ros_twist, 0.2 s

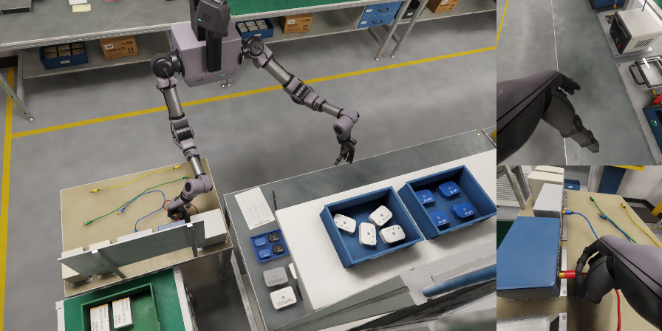R 575 -355 42, 43 -5 -90, -46 -87 -17, 0, tips 15 38 108, 21 52 110, 5 45 62, -12 43 56, -28 40 51. L 644 511 225, 43 -35 -83, 9 -90 42, 96, tips 15 12 123, 26 -106 124, 5 -106 125, -16 -106 122, -40 -102 103. Base. Camera 1203 -380 1561, -45 27 -85, 38 92 9

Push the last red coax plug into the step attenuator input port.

right_twist: {linear: {x: -0.002, y: -0.001, z: -0.001}, angular: {x: 0.00, y: 0.00, z: 0.00}}
right_gripper: {position: 0.000}
right_thumb: {thumb_x: -0.003, thumb_y: -0.044, thumb_z: 0.015}
right_index: {index_x: 0.008, index_y: 0.050, index_z: 0.018}
right_middle: {middle_x: 0.000, middle_y: -0.009, middle_z: 0.025}
right_ring: {ring_x: -0.001, ring_y: -0.001, ring_z: 0.014}
right_little: {little_x: 0.001, little_y: -0.008, little_z: 0.015}
left_twist: {linear: {x: 0.000, y: 0.000, z: 0.000}, angular: {x: 0.00, y: 0.00, z: 0.00}}
left_gripper: {position: 0.096}
left_thumb: {thumb_x: 0.000, thumb_y: 0.000, thumb_z: 0.000}
left_index: {index_x: 0.000, index_y: 0.000, index_z: 0.000}
left_middle: {middle_x: 0.000, middle_y: 0.000, middle_z: 0.000}
left_ring: {ring_x: 0.000, ring_y: 0.000, ring_z: 0.000}
left_little: {little_x: 0.000, little_y: 0.000, little_z: 0.000}
cmd_vel: {linear: {x: 0.000, y: 0.000}, angular: {z: 0.00}}
